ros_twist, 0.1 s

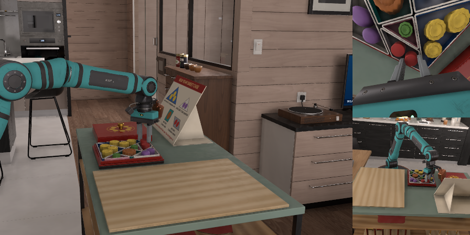R 701 502 57, 0 0 -100, -83 55 0, 32. Camera 666 -1063 512, 10 97 -23, 99 -10 1

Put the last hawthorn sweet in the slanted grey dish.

twist: {linear: {x: 0.000, y: 0.000, z: 0.000}, angular: {x: 0.00, y: 0.00, z: 0.00}}
gripper: {position: 0.047}
